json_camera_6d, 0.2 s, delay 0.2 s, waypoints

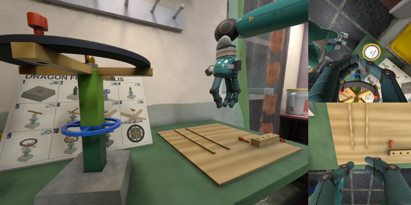R 241 2 395, 1 100 9, 92 -5 40, 25, tips 0 -22 146, 12 20 147, -12 20 146. L -297 -145 7, 1 99 11, -83 -6 56, 3, tips 0 11 145, 12 -9 146, -12 -9 146. Base. Head -40 6. Camera 230, 0 -99 -10
{"right": {"position": [0.241, 0.002, 0.395], "rotation": [-0.399, -0.075, 0.914, 0.917, -0.047, 0.396], "gripper": 0.025, "thumb": [0.000, -0.022, 0.146], "index": [0.012, 0.020, 0.147], "middle": [-0.012, 0.020, 0.146]}, "left": {"position": [-0.297, -0.145, 0.007], "rotation": [-0.558, 0.091, -0.825, -0.830, -0.055, 0.555], "gripper": 0.003, "thumb": [0.000, 0.011, 0.145], "index": [0.012, -0.009, 0.146], "middle": [-0.012, -0.009, 0.146]}, "base": [0.000, 0.000, 0.000], "head": [-0.700, 0.105]}

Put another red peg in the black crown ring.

{"right": {"position": [0.276, 0.028, 0.422], "rotation": [-0.512, -0.079, 0.855, 0.859, -0.059, 0.509], "gripper": 0.025, "thumb": [0.000, -0.022, 0.145], "index": [0.012, 0.020, 0.147], "middle": [-0.012, 0.020, 0.147]}, "left": {"position": [-0.298, -0.145, 0.007], "rotation": [-0.558, 0.091, -0.825, -0.830, -0.055, 0.556], "gripper": 0.002, "thumb": [0.000, 0.011, 0.145], "index": [0.012, -0.009, 0.146], "middle": [-0.012, -0.010, 0.146]}, "base": [0.000, 0.000, 0.000], "head": [-0.692, 0.106]}
